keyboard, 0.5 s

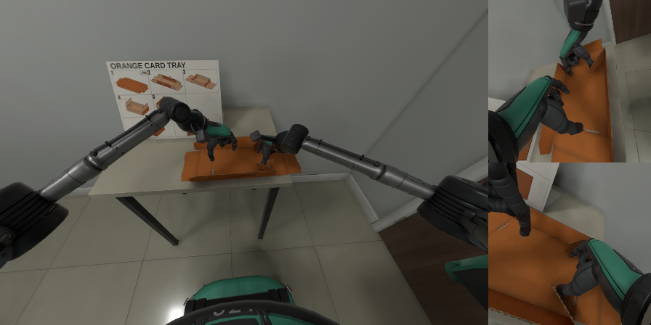R 70 474 430, -25 97 -1, -7 0 100, 47, tips 15 4 125, 16 88 127, 6 44 69, -10 40 61, -21 39 55. L -68 414 399, 2 100 -2, -81 0 -58, 49, tips 15 -3 125, 15 -90 126, 7 -43 74, -10 -41 66, -21 -39 60. Camera 490, 1 76 65, 100 -1 0

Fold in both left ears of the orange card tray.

R> z3 thumb -1 -11 0 index -1 10 0 middle 0 0 -2 ring 0 1 -1 little -1 1 -1 L> a36 r7 s22 k1 q19 l3 z5 ring 0 0 1
